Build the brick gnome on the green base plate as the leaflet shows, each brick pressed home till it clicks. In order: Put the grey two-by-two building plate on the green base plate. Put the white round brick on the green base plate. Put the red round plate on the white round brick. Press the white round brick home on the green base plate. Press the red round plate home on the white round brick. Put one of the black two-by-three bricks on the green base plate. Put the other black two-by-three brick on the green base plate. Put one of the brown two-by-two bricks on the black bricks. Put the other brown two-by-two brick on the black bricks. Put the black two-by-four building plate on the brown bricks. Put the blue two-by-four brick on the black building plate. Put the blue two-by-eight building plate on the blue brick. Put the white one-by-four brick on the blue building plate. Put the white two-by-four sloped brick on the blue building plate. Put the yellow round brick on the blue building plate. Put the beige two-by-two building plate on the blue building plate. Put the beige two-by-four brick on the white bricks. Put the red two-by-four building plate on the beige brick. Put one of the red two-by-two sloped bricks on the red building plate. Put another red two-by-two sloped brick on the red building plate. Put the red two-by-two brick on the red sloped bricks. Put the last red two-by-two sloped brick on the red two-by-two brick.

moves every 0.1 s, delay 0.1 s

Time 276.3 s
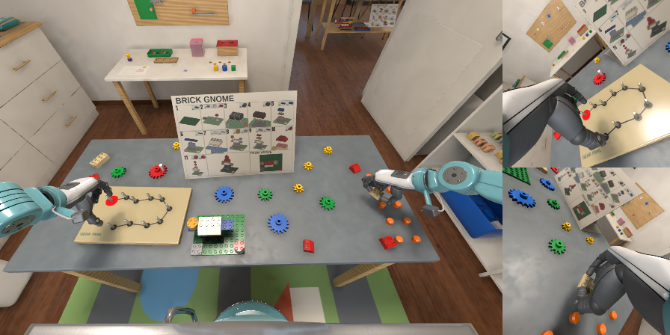C551 R593641332501600500440501580016t517525607i517567608m506545564e626552257 L397623316499600500513500401049t515497624i516410625m506457574e363561230 E500552

R453495489499507501500
R450495489500509501500i501494497m500501499
R448495490500510500500
R447495490500511500500
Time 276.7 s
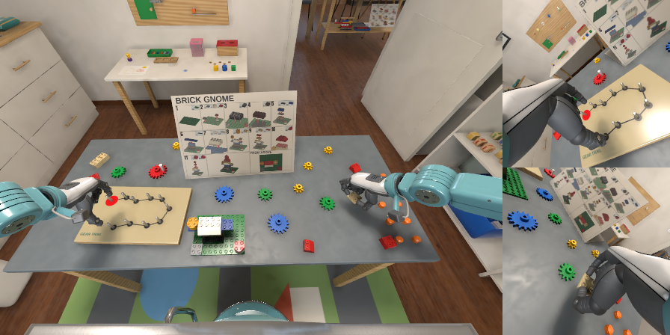C551 R572638327500600499449501586016t517525607i517567608m506545563e625553259 L397623316499600500513500401049t515497624i516410625m506457574e363561230 E500552

R447494490501511500500
R447494490501511500500
R447495489500510500500
R446495489500510500500
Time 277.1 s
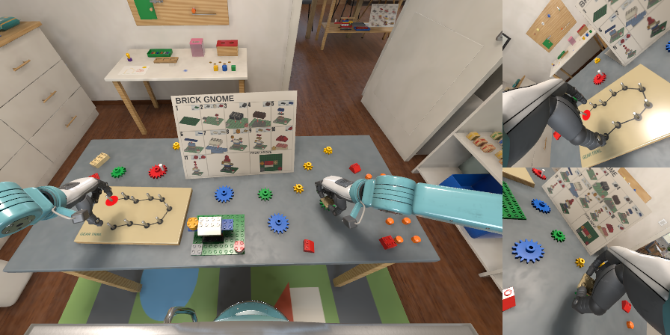C551 R550636323500600500463500593016t518525607i517567608m506545563e619562266 L397623316499600500513500401049t515497624i516410625m506457574e363561230 E500552

R446495489500510500500
R447495489500510500500
R447495488500509500500e453527527
R447495489501509500500e448524526
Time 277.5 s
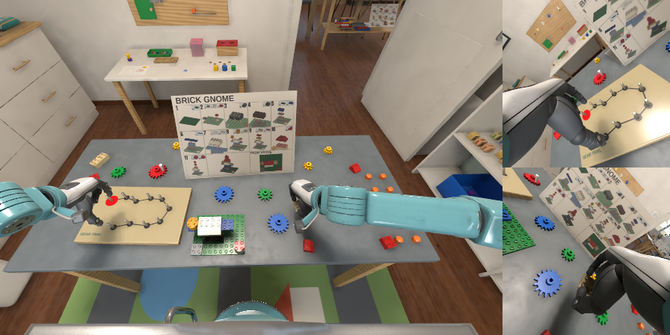C551 R527634319500600499477500597016t518525607i517567608m506545563e604575277 L397623316499600500513500401049t515497624i516410625m506457574e363561230 E500552

R447495489500508499500e444522522
R447495488500508499500e440519517
R446495488500507500500e439516512
R446497488500507500500e439513508
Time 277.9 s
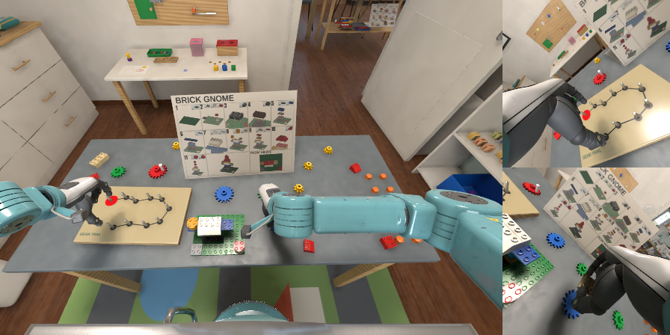C551 R504631314500600500489500599016t518525607i517567608m506545563e581584287 L397623316499600500513500401049t515497624i516410625m506457574e363561230 E500552

R450501489500506500500
R456507491500504500500
R469514493
R485518497
